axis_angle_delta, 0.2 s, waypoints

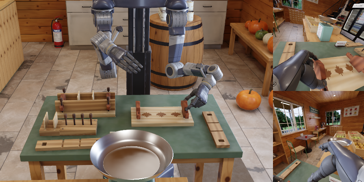R 572 -29 323, 15 75 -65, 93 11 34, 96, tips 15 -12 123, 21 106 124, 4 106 125, -13 107 122, -28 104 102. L 479 223 77, 0 -74 -67, -100 -1 0, 47, tips 14 -5 124, 14 -88 125, 6 -45 62, -10 -42 56, -22 -41 51. Base. Camera 2015 -79 895, -90 3 -43, 3 100 0

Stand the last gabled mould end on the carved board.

right position: 0.0 0.0 0.0; rotation: 0.36 -0.93 0.00 0.1
left position: 0.0 0.0 0.2; gripper: 5.5; thumb: 0.0 0.7 0.0; index: 0.0 -0.7 0.0; middle: 0.0 0.1 0.3; ring: 0.0 0.1 0.2; little: 0.1 0.1 0.1
base: 0.0 0.0 0.0
